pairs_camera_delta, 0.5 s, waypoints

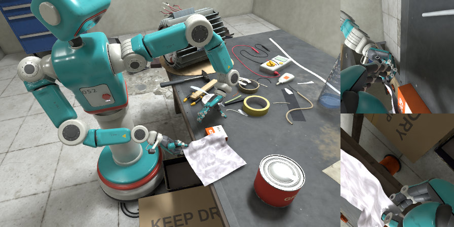R 55 111 678, 95 -16 -29, 31 73 61, 0, tips 11 27 81, 16 36 82, 4 35 82, -6 27 41, -14 26 37. L 156 25 739, 19 98 6, 98 -19 8, 63, tips 10 17 76, 14 -81 75, 3 -82 76, -8 -81 73, -19 -78 60. Camera 552, -10 -74 -66

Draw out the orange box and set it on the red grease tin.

R: position x=+0 y=+0 z=+0 rotation rx=+0.0 ry=+0.2 rz=+0.5 grip=+1 thumb thumb_x=+0 thumb_y=+1 thumb_z=+0 index index_x=+0 index_y=-1 index_z=+0 middle middle_x=+0 middle_y=-1 middle_z=+0 little little_x=+0 little_y=+0 little_z=+0 | L: position x=+4 y=+44 z=-24 rotation rx=+0.0 ry=-0.6 rz=-0.1 thumb thumb_x=+0 thumb_y=-7 thumb_z=+3 index index_x=+0 index_y=+7 index_z=+4 middle middle_x=+0 middle_y=+5 middle_z=+3 ring ring_x=+0 ring_y=+3 ring_z=+2 little little_x=+0 little_y=+2 little_z=+2
